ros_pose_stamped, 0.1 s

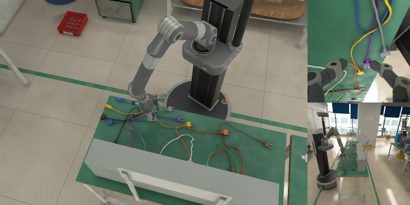R 514 -6 906, -18 32 -93, -89 -45 2, 47, tips 0 -36 176, 30 125 157, 0 34 178, -30 124 157. Base. Camera 1091 554 2471, -35 -35 -87, -64 77 -5
pose: {position: {x: 0.5143, y: -0.0057, z: 0.9058}, orientation: {x: -0.836, y: 0.515, z: 0.166, w: 0.092}}
gripper: {position: 0.0472}
thumb: {thumb_x: 0.0000, thumb_y: -0.0365, thumb_z: 0.1761}
index: {index_x: 0.0303, index_y: 0.1249, index_z: 0.1569}
middle: {middle_x: 0.0000, middle_y: 0.0340, middle_z: 0.1784}
ring: {ring_x: -0.0303, ring_y: 0.1244, ring_z: 0.1569}
base: {forward: 0.0000, left: 0.0000, turn_left: 0.000}

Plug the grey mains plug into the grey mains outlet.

pose: {position: {x: 0.4638, y: -0.0064, z: 0.9015}, orientation: {x: -0.898, y: 0.396, z: 0.181, w: 0.068}}
gripper: {position: 0.0473}
thumb: {thumb_x: 0.0000, thumb_y: -0.0367, thumb_z: 0.1760}
index: {index_x: 0.0303, index_y: 0.1248, index_z: 0.1571}
middle: {middle_x: 0.0000, middle_y: 0.0339, middle_z: 0.1783}
ring: {ring_x: -0.0303, ring_y: 0.1241, ring_z: 0.1576}
